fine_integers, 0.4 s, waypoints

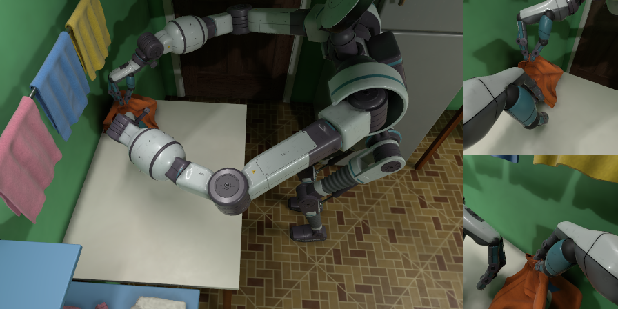R 943 -49 938, 11 36 -93, 92 31 23, 0, tips 21 45 154, 33 61 155, 6 63 153. L 832 63 879, -38 -28 -88, -72 69 10, 33, tips 21 -31 153, 30 -84 155, 6 -85 155. Base. Camera 459 951 1963, 1 -59 -81, -100 -4 1
94309,-4919,93849,-17001,-24464,-5539,0,2066,4523,15366,3252,6137,15466,616,6274,15342,83159,6288,87862,10737,-24255,1437,3297,2141,-3141,15347,2974,-8445,15493,550,-8513,15463,0,0,0

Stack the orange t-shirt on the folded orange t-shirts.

94290,-4940,93843,-17002,-24462,-5544,0,2462,7423,14228,2836,4339,14664,656,5615,15012,82587,2632,86771,6514,-28131,1479,3304,2156,-3157,15350,2970,-8453,15491,554,-8521,15460,-1,0,0
